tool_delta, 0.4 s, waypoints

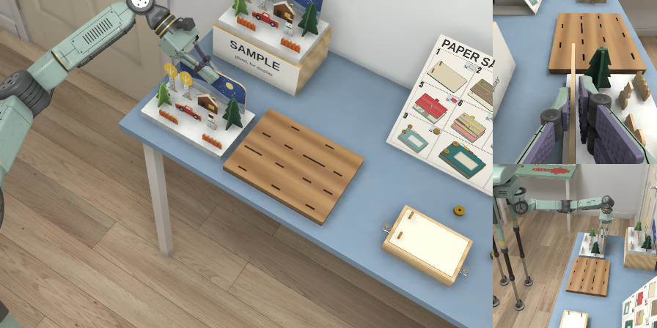R -28 1106 1006, 72 51 -47, -54 0 -84, 8. Base. Camera 1201, 4 83 55, 100 -5 0

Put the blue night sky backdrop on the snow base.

R545503472500500500540 B500500500
